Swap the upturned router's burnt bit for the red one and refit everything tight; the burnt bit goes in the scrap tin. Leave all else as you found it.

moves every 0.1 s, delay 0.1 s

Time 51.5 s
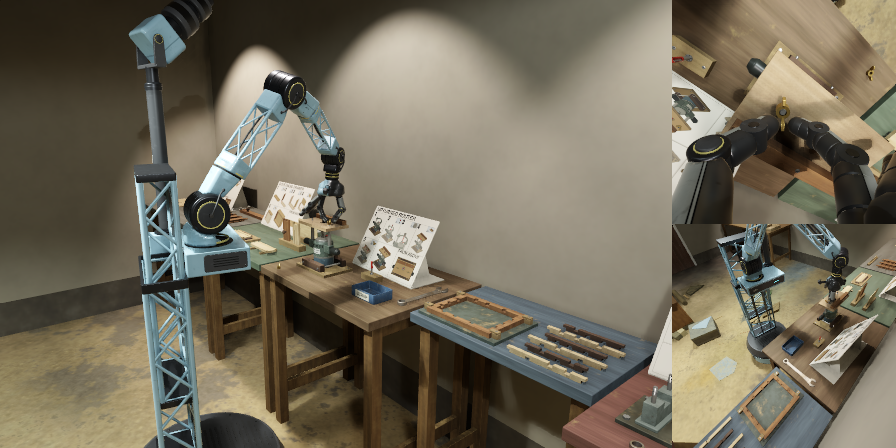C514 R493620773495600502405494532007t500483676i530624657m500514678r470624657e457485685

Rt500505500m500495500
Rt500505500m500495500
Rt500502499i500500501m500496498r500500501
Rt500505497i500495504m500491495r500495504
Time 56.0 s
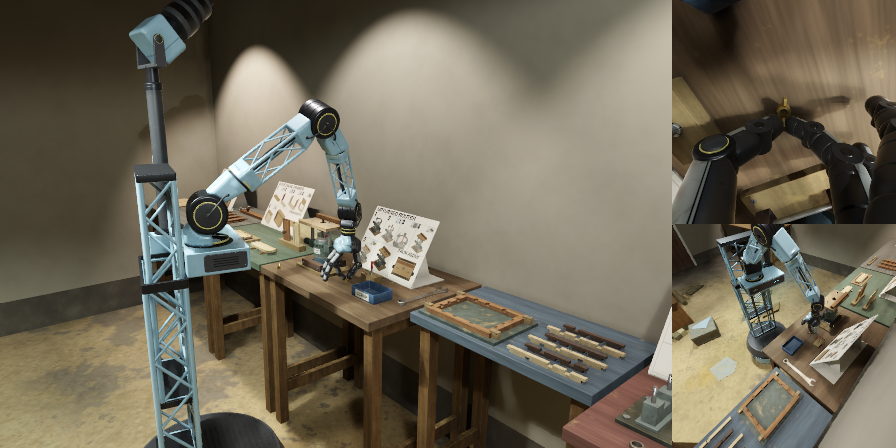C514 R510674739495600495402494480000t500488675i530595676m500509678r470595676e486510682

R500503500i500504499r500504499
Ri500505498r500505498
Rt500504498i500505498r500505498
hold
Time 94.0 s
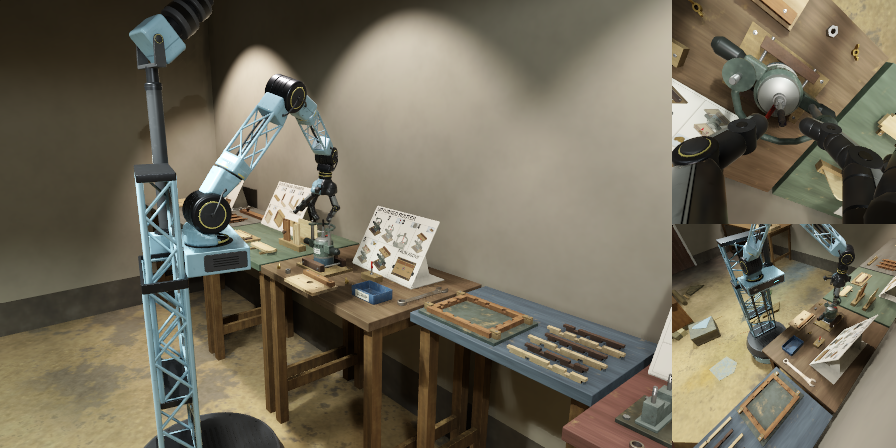C514 R485620786493600503408493538034t500470676i530624657m500527678r470625657e456488692

hold
hold
R500507499t500503500m500497500
R500513499t500505500m500495500
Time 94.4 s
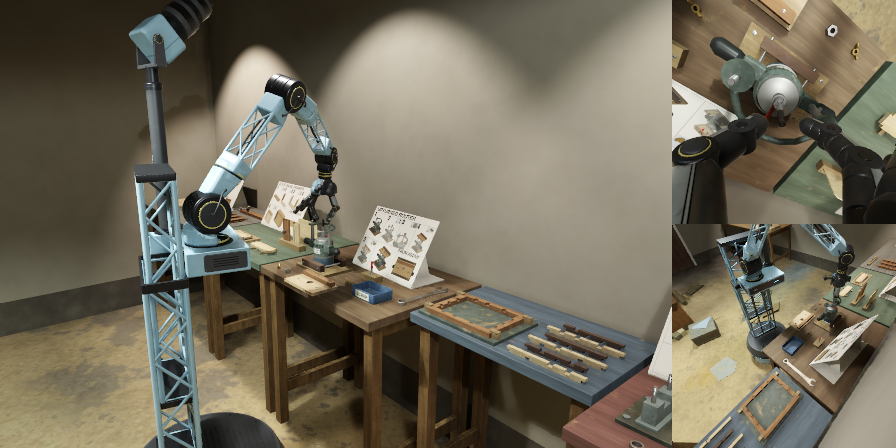C514 R484620786493600503408493539034t500470676i530624657m500527678r470625657e456488692

R500514500
R500509501t500505500m500495500
Rt500505500m500495500
Rt500505500m500495500
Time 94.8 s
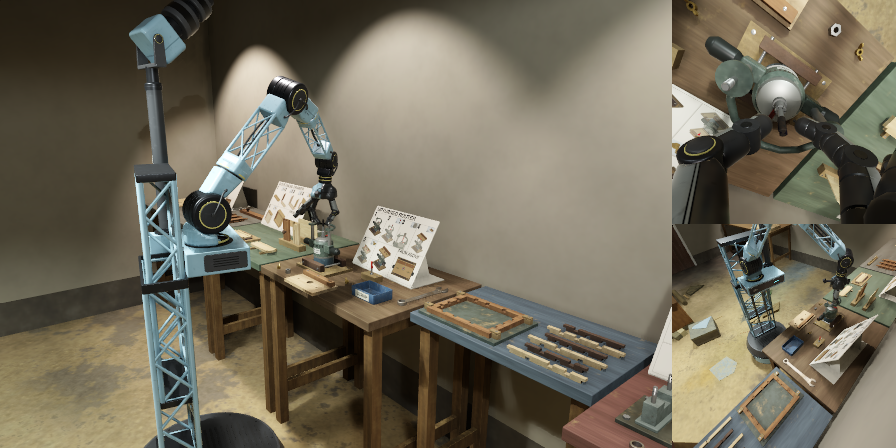C514 R484625786493600503408493538022t500476676i530624657m500522678r470625657e458490694

Rt500505500m500495500
Rt500505500m500495500
Rt500505500m500495500
Rt500505500m500495500
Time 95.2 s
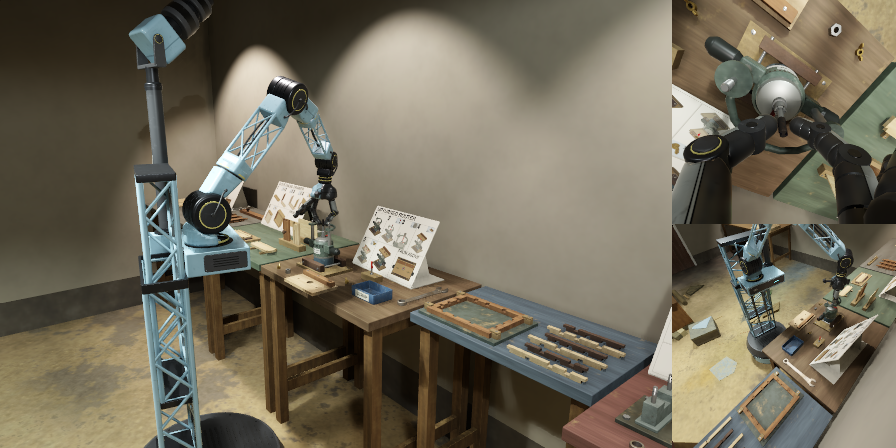C514 R484625786493600503408493538012t500481676i530624657m500516678r470625657e458490694

Rt500505500m500495500
Rt500501500m500497499
Rt500505498i500496504m500490496r500497503
Rt500509495i500493506m500484492r500493506
Rt500511495i500493506m500483492r500493506
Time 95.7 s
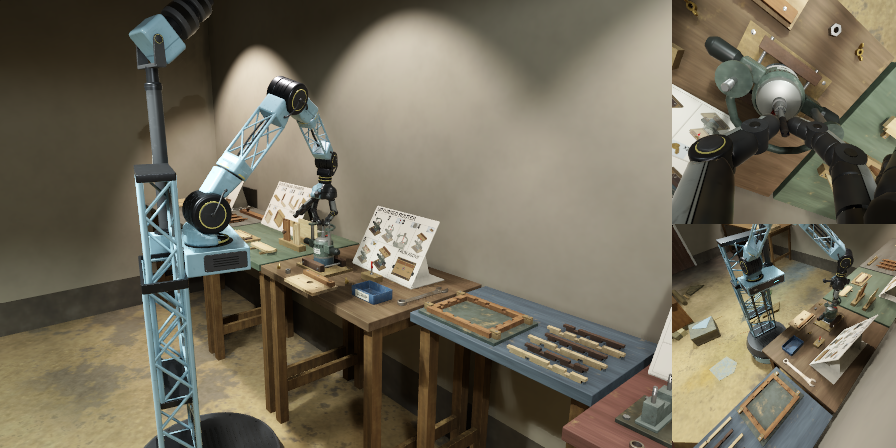C514 R484625786493600503408493538006t500483676i530624658m500513678r470624657e458490694

Rt500512495i500492506m500483492r500492506
R500498500i500492506r500492506
R500496500i500492506r500492506
R500493500i500492505r500492505
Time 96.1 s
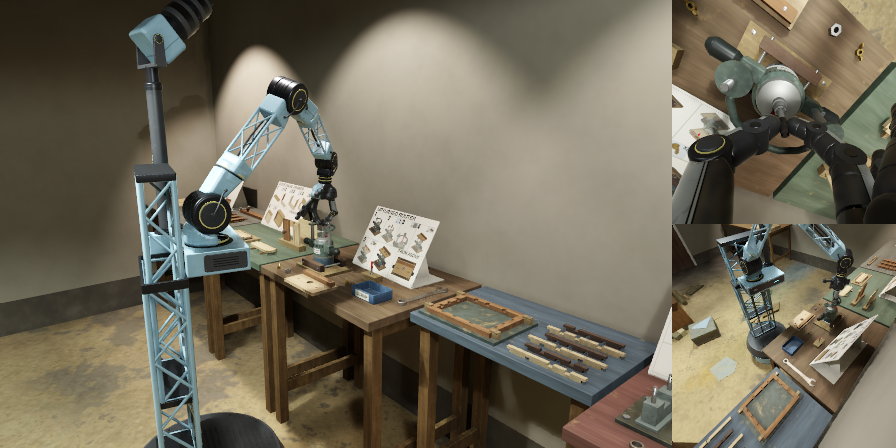C514 R484625786493600503408493538004t500484675i530614666m500512678r470615665e458490694

R500490499i500492505r500492505
R500487499i500494504r500493504
R501482490501501499500i500493504r500493504
R502477474503503499500i500496502r500494503
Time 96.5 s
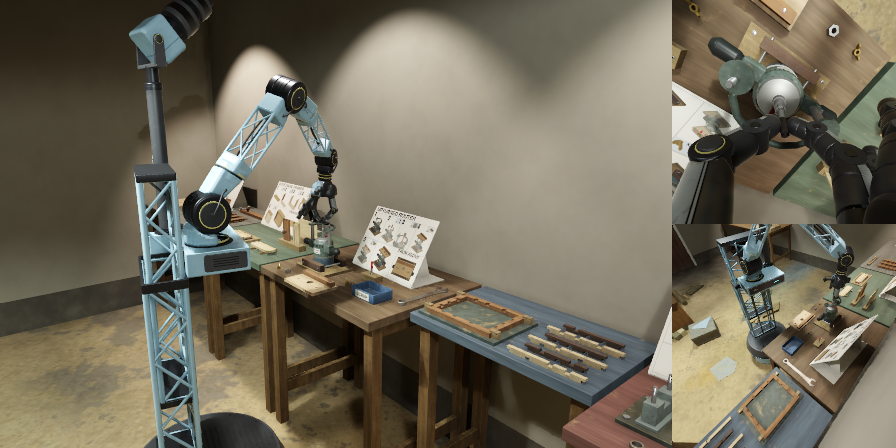C514 R484621786493600503408493538004t500484675i530605672m500512678r470605672e457488693

R502476454505506498500
R503481439507509497500i500498501r500496502
R504488433508510496500
R507494432508510496500i500497501r500497501
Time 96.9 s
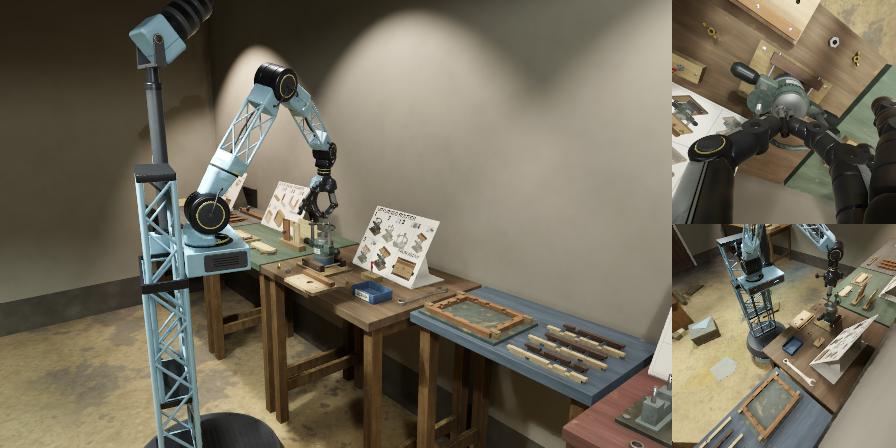C514 R485613770497599510411493545004t500485675i530600674m500512678r470599675e448477678

R513504434508510496500
R521518439507510495500i500498501m500483493r500498501
R527528444506510495500i500497501
R529532446506509495500
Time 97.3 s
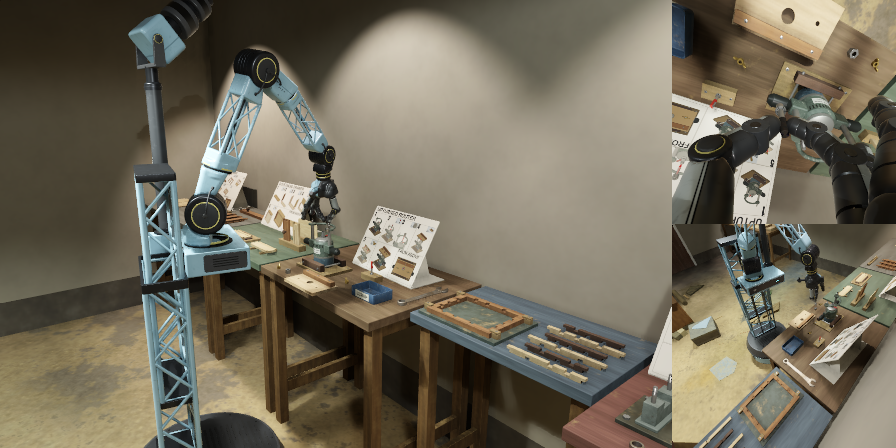C514 R491614744506598521417493556004t500485675i530597675m500512678r470596676e437469661

R530532446507509495500
R530533446507510494500
R533534451506510494500
R538535457505509494500
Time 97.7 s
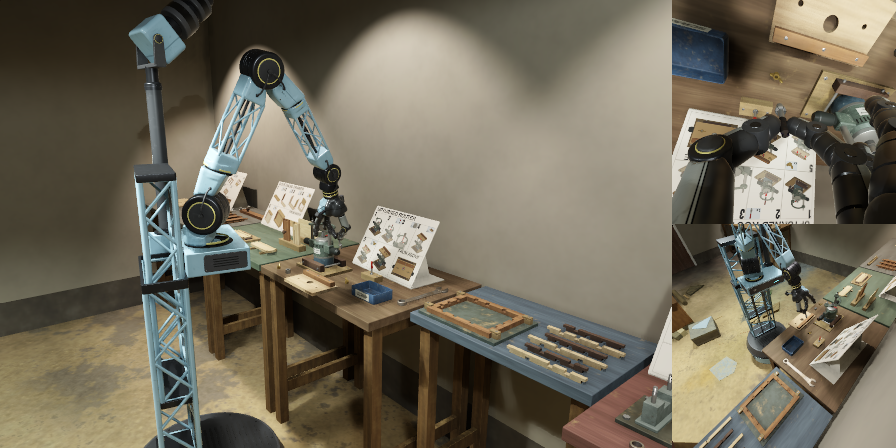C514 R503627723515594529425492566004t500485675i530594676m500512678r470595677e443471651

R543536462505509494500
R546537465505509493500
R547537466505509493500
R547537467505508493500
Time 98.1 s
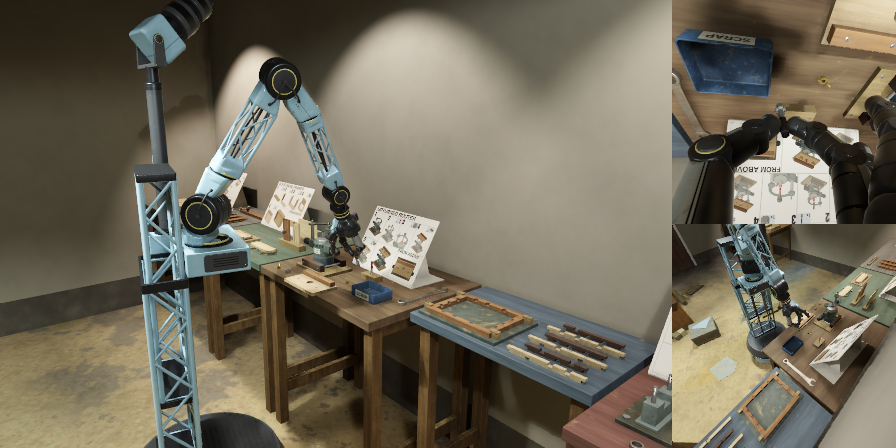C514 R520642707527590533433492574004t500485675i530594676m500512678r470595677e459480642

R538529474504507495500
R520516486
R506503498500501498500
hold
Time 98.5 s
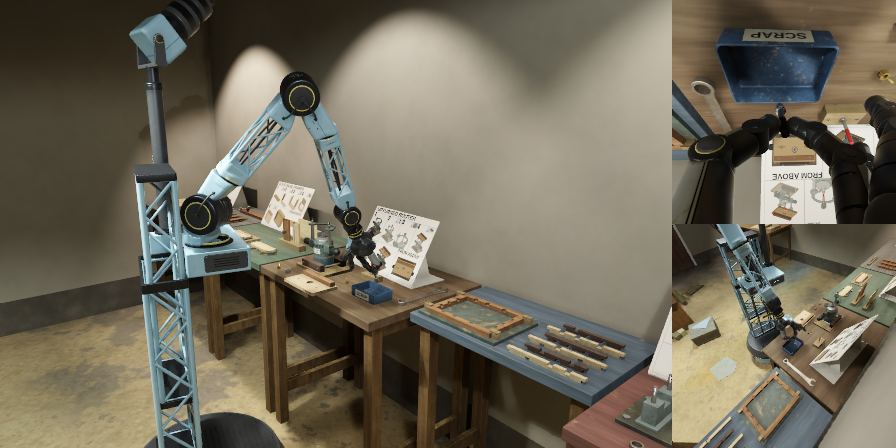C514 R535653697535587536440492579004t500485675i530594676m500512678r470595677e473490634

hold
hold
hold
hold
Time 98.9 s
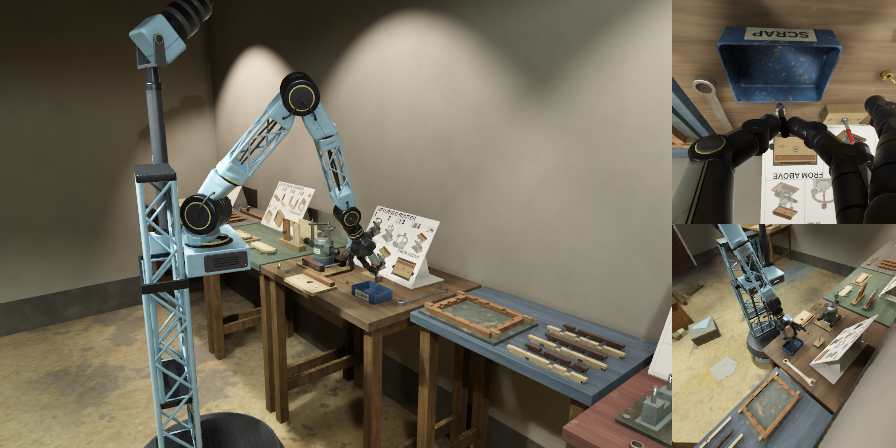C514 R535653697536586535440493579004t500485675i530594676m500512678r470595677e473490635

R500500501
hold
hold
hold
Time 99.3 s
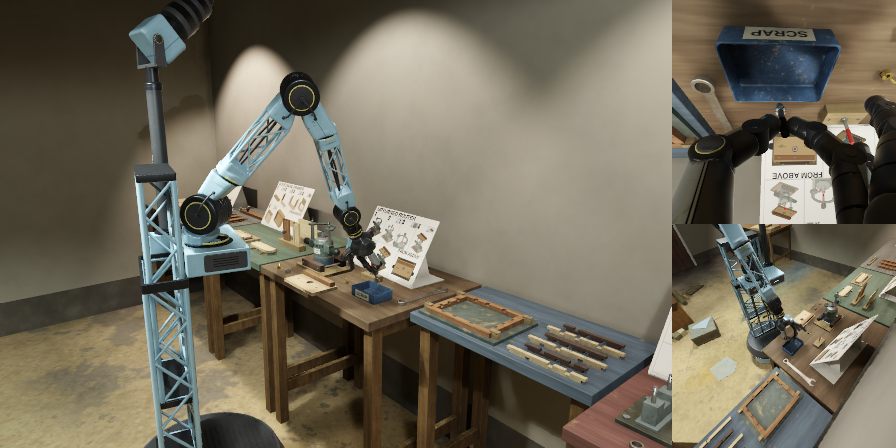C514 R535653697536586535439493579004t500485675i530594676m500512678r470595677e473490636

R500516499e513512498
R500531498
R500535498
R500525499
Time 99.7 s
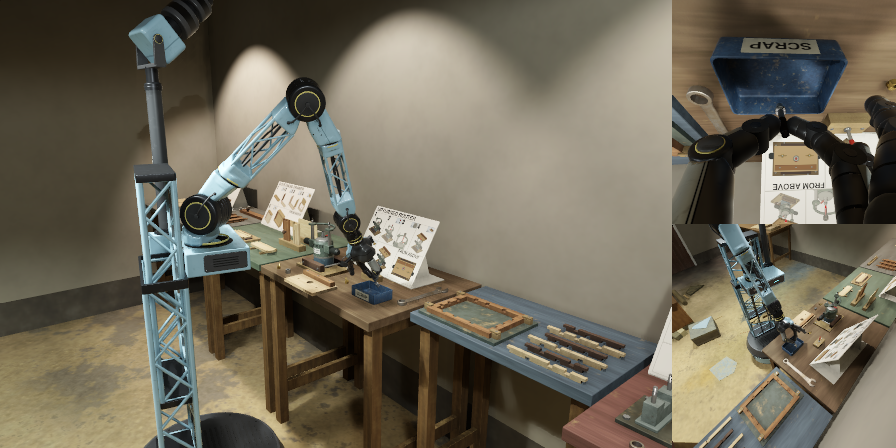C514 R535661697536587535440493579004t500485675i530594676m500512678r470595677e478494635

R494516497
R491513493
R489513492
R489515492
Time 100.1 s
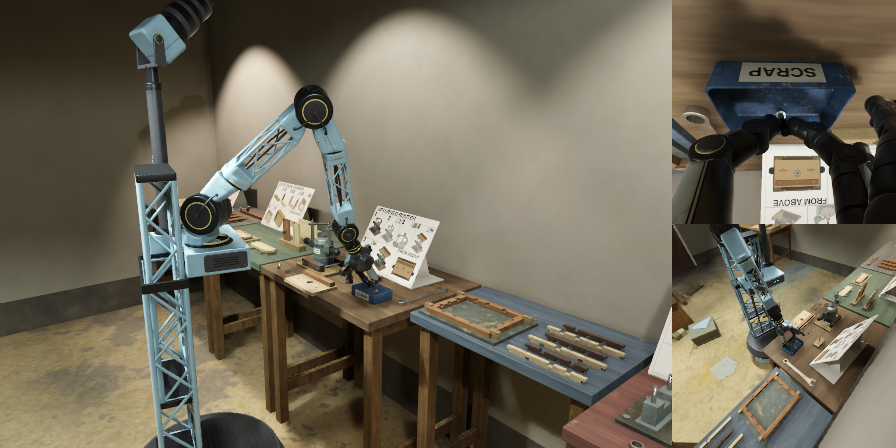C514 R533668695536586535440493579004t500485675i530594676m500512678r470595677e483500636

R492516494
R494515495
R497509498
hold
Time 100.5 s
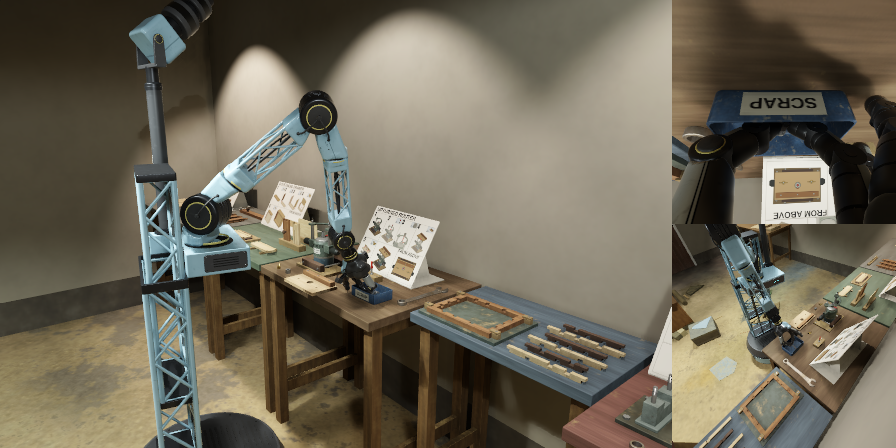C514 R530673693536586535439493579004t500485675i530594676m500512678r470595677e487504635

R499500500
hold
hold
hold
hold
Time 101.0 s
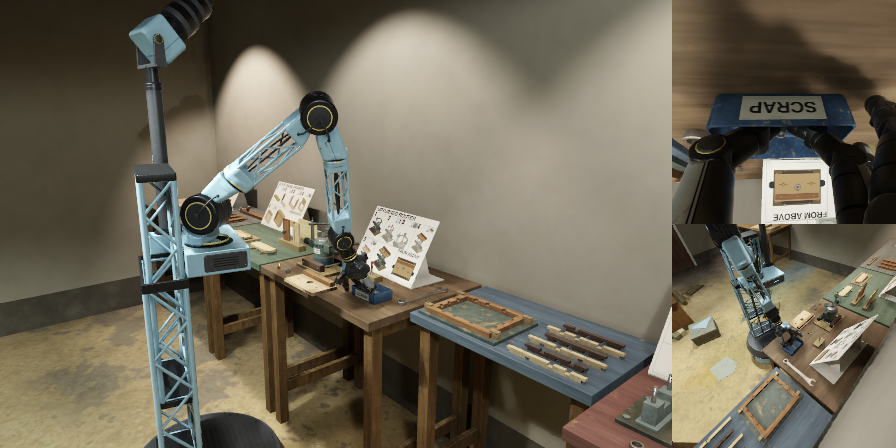C514 R530674693536586535439493579004t500485675i530594676m500512678r470595677e487505635

R500501500
hold
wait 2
R500499500t500505498m500491496
Rt500501500m500499500
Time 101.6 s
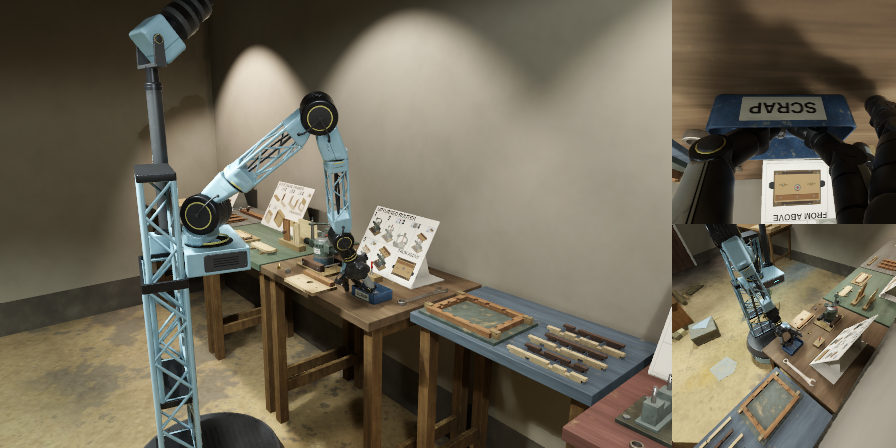C514 R530674693536586535439493579004t500485675i530594676m500512678r470595677e487505635

R500498500t500499500m500501500
R500497500
R500494500t500499499m500500499
R500489500t500499500m500500499
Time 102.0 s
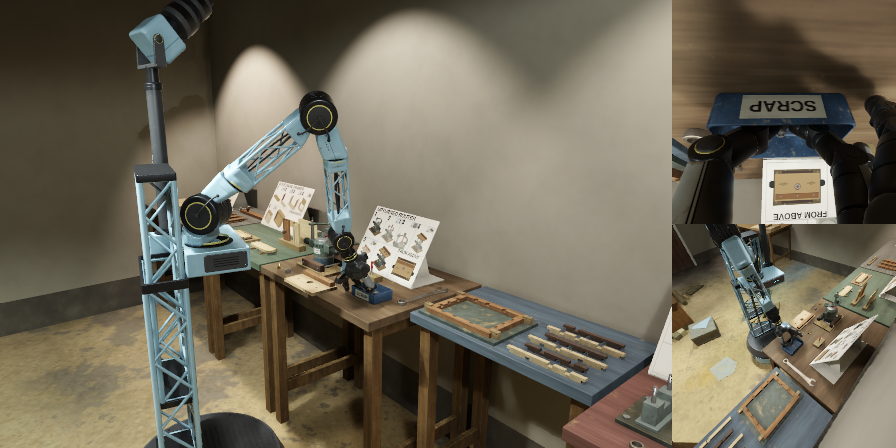C514 R530674693536586535440493579008t500484676i530594676m500515679r470595677e487504635

R500479500t500495500i500502499m500505500r500502499
R500471502500499500500t500490500i500515492m500510500r500515491
R503469514498495503500t500488500i500517491m500512500r500520488
R506473530495491507500i500516490r500519488
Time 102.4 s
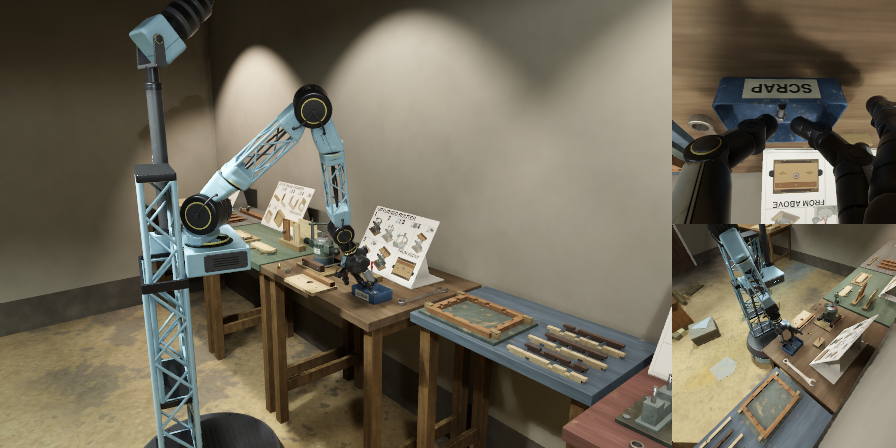C514 R530666693536586535439493579016t500479675i530599674m500519678r470599674e481498634

R509480545492487509500i500515489r500514490
R509486552490485510500i500513490r500510492
R509489556489483511500r500507494
R511490559487482511500i500505496
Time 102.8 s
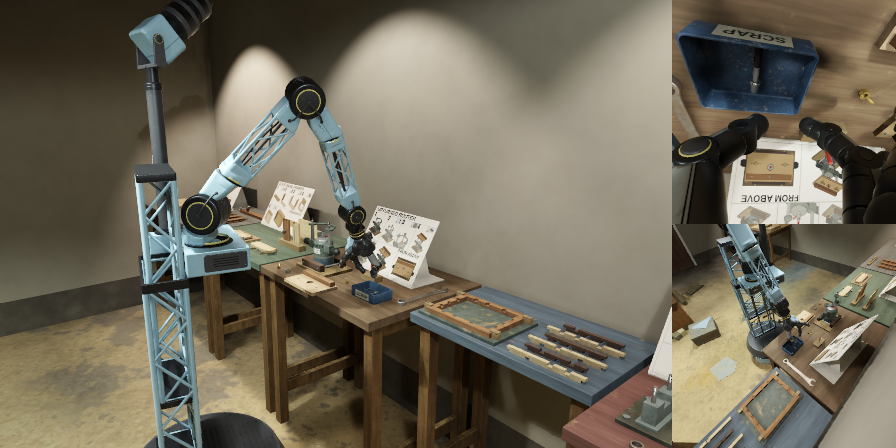C514 R532658708521593531428493569033t500471676i530619661m500527678r470620661e477493645

R511489563486482511500r500503498
R510489565485482510500
R509494560486483508500
R508503550488485506500
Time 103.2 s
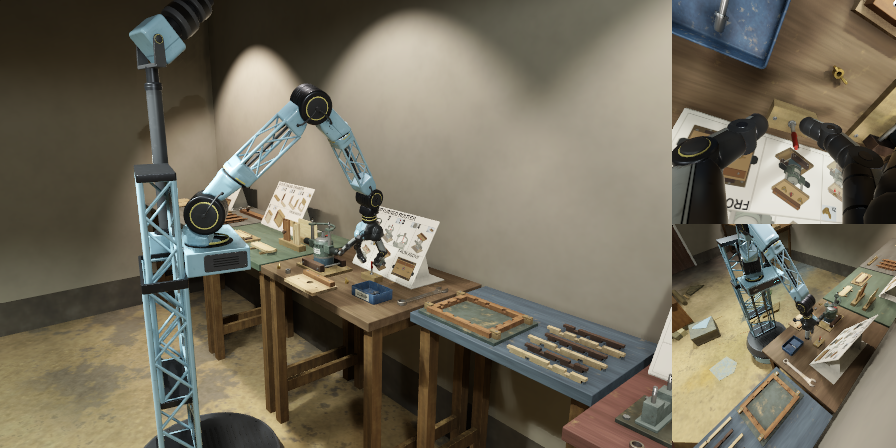C514 R535653732501599516414492551034t500470676i530624657m500528678r470625656e481499665

R505511533491490504500
R502514515
R500511502
R500505498
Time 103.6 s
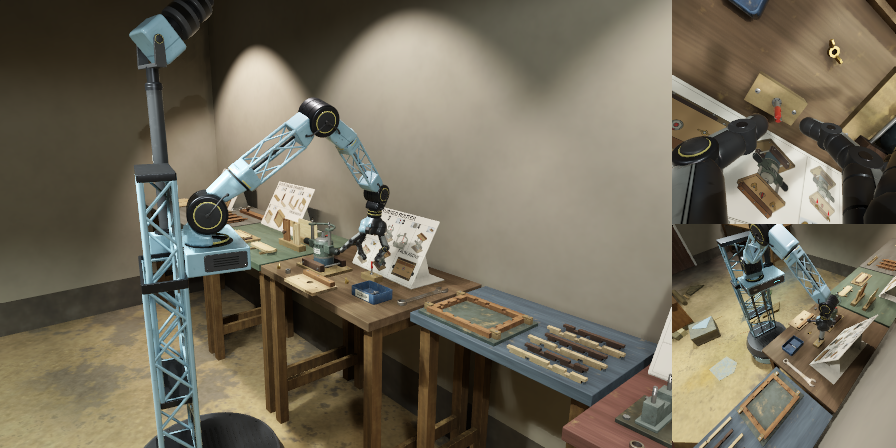C514 R537656747493600502408492538034t500470676i530624657m500528678r470625657e486509680

hold
hold
hold
R502502499t500501500m500498500
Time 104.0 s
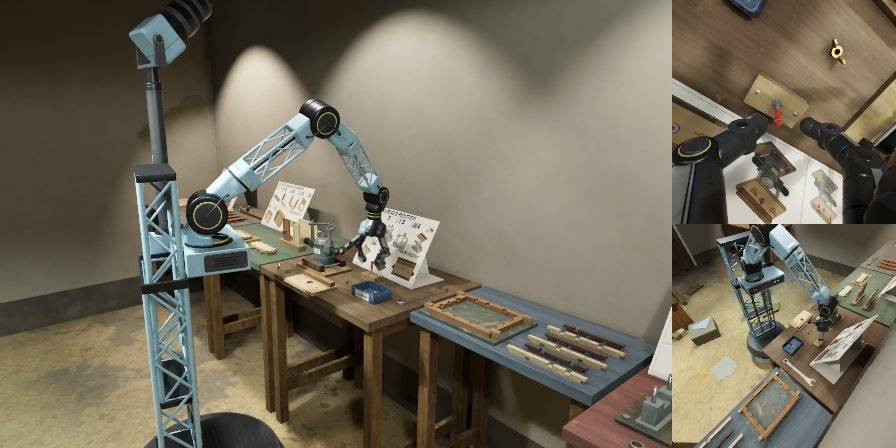C514 R537658746493600503408493538034t500470676i530624657m500528678r470625657e486510680

R503506498t500504500m500495500
R503512498e503506504
R501515499t500504500m500495500
R499511500t500504500m500495500
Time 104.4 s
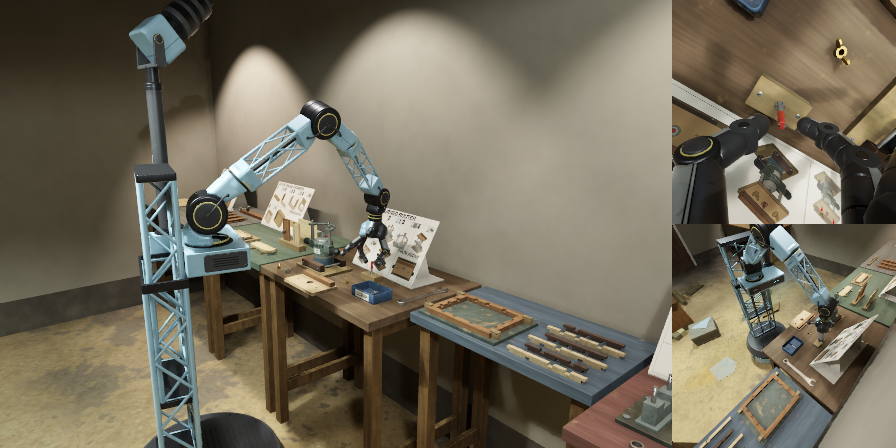C514 R538660746493600503408493538028t500473675i530624657m500524678r470625657e487511680

Rt500504500m500495500
Rt500504500m500495500
Rt500504500m500495500
Rt500504500m500495500
